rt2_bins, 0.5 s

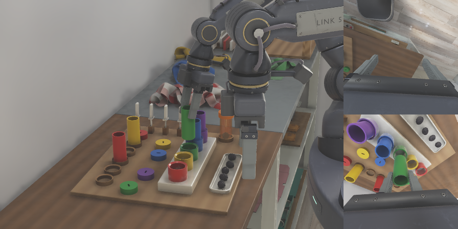R 490 -180 180, 22 15 -97, -55 84 0, 36. L 361 381 325, 0 0 -100, 0 100 0, 110. Base. Camera 416 1267 758, 8 -92 -37, -100 -7 -2

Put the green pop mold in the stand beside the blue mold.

0 127 128 107 128 128 128 180 128 128 128 128 128 128 0 128 128 128
